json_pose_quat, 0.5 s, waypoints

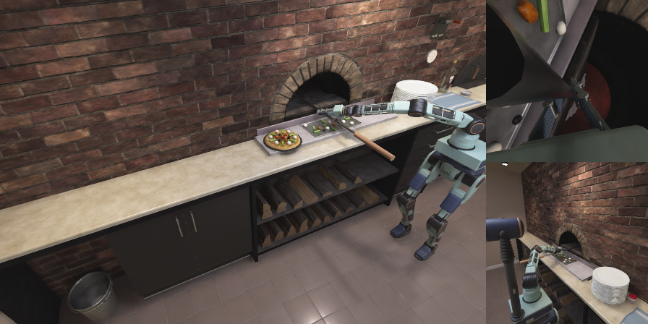R 589 -707 86, 43 -85 -30, 60 2 80, 20. Base. Camera 1835 760 1030, -30 -74 -60, -91 41 -5
{"arm": {"position": [0.589, -0.707, 0.086], "rotation": [0.591, 0.701, 0.398, -0.032], "gripper": 0.020}, "base": [0.000, 0.000, 0.000]}

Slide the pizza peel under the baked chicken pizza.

{"arm": {"position": [0.594, -0.645, 0.092], "rotation": [0.590, 0.701, 0.399, -0.033], "gripper": 0.000}}
